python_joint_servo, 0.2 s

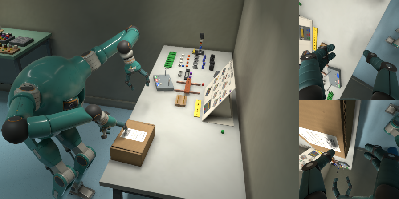R joints 118 79 -84 123 -69 43 43, 454 -51 93, 7 62 -78, -92 -26 -29, 74, tips 0 -45 146, 12 47 147, -12 46 147. L joints 139 97 -80 140 -81 91 -77, 413 254 180, 37 9 -92, -80 -48 -37, 70, tips 0 44 145, 12 -43 147, -12 -43 147. Torso joints 353. Base. Camera 1056 -942 943, -37 76 -53, 89 45 3
right.servo_j([2.067, 1.370, -1.473, 2.155, -1.211, 0.751, 0.748])
right.gripper.move(0.074)
right.move_thumb(0.000, -0.045, 0.146)
right.move_index(0.012, 0.047, 0.147)
right.move_middle(-0.012, 0.046, 0.147)
left.servo_j([2.425, 1.687, -1.397, 2.435, -1.422, 1.582, -1.349])
left.gripper.move(0.070)
left.move_thumb(0.000, 0.044, 0.145)
left.move_index(0.012, -0.043, 0.147)
left.move_middle(-0.012, -0.043, 0.147)
torso.move(0.353)
base.move(0.000, 0.000, 0.000)

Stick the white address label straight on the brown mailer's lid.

right.servo_j([2.069, 1.369, -1.470, 2.153, -1.206, 0.756, 0.748])
right.gripper.move(0.076)
right.move_thumb(0.000, -0.047, 0.146)
left.servo_j([2.424, 1.683, -1.398, 2.435, -1.424, 1.584, -1.346])
